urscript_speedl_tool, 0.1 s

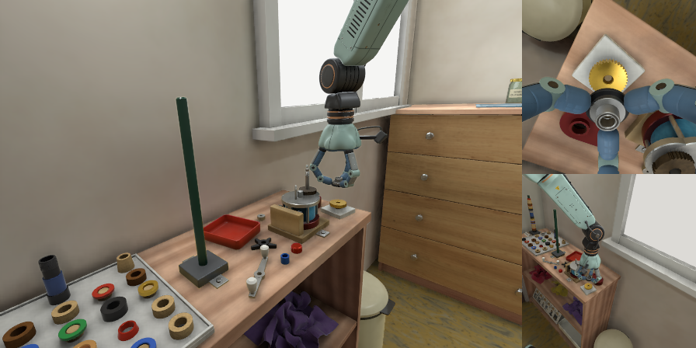R 179 214 606, 0 100 -1, -69 0 -72, 29, tips 0 -24 132, 19 11 133, -19 10 132. Base. Camera 289, -1 28 96, 100 5 0

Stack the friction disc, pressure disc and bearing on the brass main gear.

speedl(in_tool([0.005, -0.003, 0.023, 0.00, 0.00, 0.00]), a=5)
rq_move(230)
set_thumb([0.000, 0.000, 0.000])
set_index([0.000, 0.000, 0.000])
set_middle([0.000, 0.000, 0.000])
set_base([0.000, 0.000, 0.00])
